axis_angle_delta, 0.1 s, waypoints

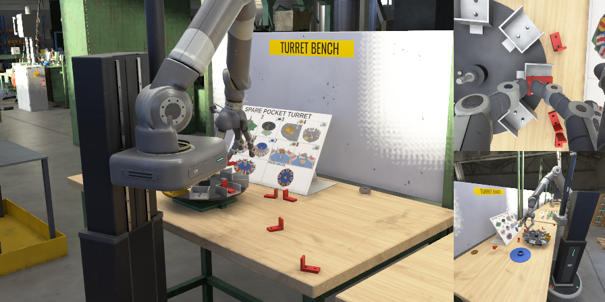R -22 487 1008, -23 13 -96, 35 93 4, 0, tips 0 -13 175, 30 95 176, 0 10 177, -30 95 176. Base. Camera 830 -1117 1450, -46 86 -23, 89 46 -3

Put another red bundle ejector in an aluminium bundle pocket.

position: 0.0 0.3 -2.1; rotation: 0.86 -0.31 -0.41 3.3; thumb: 0.0 1.5 -0.7; index: 0.0 0.0 0.0; middle: 0.0 -2.4 -1.2; ring: 0.0 0.0 0.0
base: 0.0 0.0 0.0
